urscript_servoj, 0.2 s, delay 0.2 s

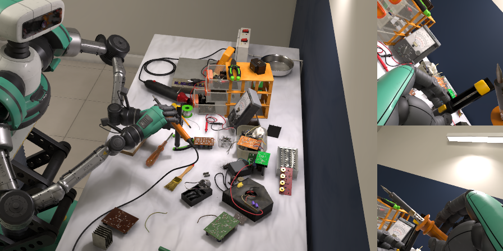R joints 50 46 -49 118 7 -9 57, 563 10 205, 52 69 -50, 41 31 86, 14, tips 15 32 124, 21 62 126, 4 60 126, -12 57 122, -27 57 109. L joints 75 45 -95 121 149 82 11, 576 75 135, 83 -56 -2, -56 -83 3, 13, tips 15 -31 124, 24 -58 126, 6 -59 126, -10 -43 56, -22 -42 51. Torso joints 153. Base. Camera 787 -1329 1181, -10 80 -59, 99 15 4
servoj([0.8737, 0.8104, -0.8512, 2.0639, 0.1258, -0.1531, 0.9885]) # right
rq_move(219) # right
set_thumb([0.015, 0.032, 0.124]) # right
set_index([0.021, 0.062, 0.126]) # right
set_middle([0.004, 0.060, 0.126]) # right
set_ring([-0.012, 0.057, 0.122]) # right
set_little([-0.027, 0.057, 0.109]) # right
servoj([1.3015, 0.7912, -1.6642, 2.1139, 2.5948, 1.4395, 0.1966]) # left
rq_move(221) # left
set_thumb([0.015, -0.031, 0.124]) # left
set_index([0.024, -0.058, 0.126]) # left
set_middle([0.006, -0.059, 0.126]) # left
set_ring([-0.010, -0.043, 0.056]) # left
set_little([-0.022, -0.042, 0.051]) # left
set_torso([0.153])
set_base([0.000, 0.000, 0.0000])

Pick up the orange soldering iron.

servoj([0.9107, 0.7470, -0.8773, 1.9284, 0.0785, 0.1547, 0.9398]) # right
rq_move(254) # right
set_thumb([0.014, 0.053, 0.116]) # right
set_index([0.020, 0.048, 0.121]) # right
set_middle([0.004, 0.054, 0.123]) # right
set_ring([-0.012, 0.054, 0.121]) # right
servoj([1.2278, 0.6378, -1.6666, 1.9845, 2.5492, 1.5689, 0.2054]) # left
rq_move(255) # left
set_thumb([0.017, -0.042, 0.121]) # left
set_index([0.022, -0.051, 0.123]) # left
set_middle([0.006, -0.055, 0.124]) # left
set_ring([-0.010, -0.042, 0.056]) # left
